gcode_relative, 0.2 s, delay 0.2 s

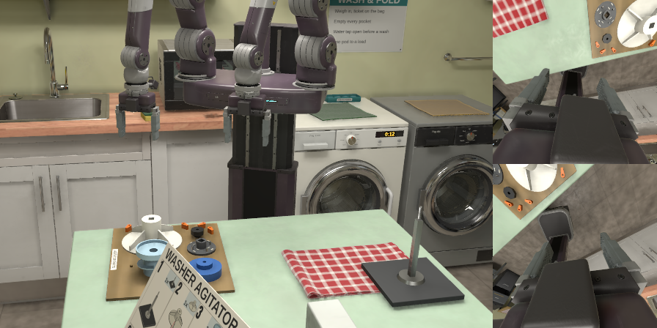R 295 -291 257, 0 0 -100, 0 -100 0, 94. L 348 46 287, 0 0 -100, 0 -100 0, 94. Base. Camera 1832 375 761, -92 -20 -34, -22 97 2

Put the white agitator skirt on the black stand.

T2 G91 G1 X6.9 Y-13.0 Z-9.1 A0.1 B0.1 C-6.2 S94.0
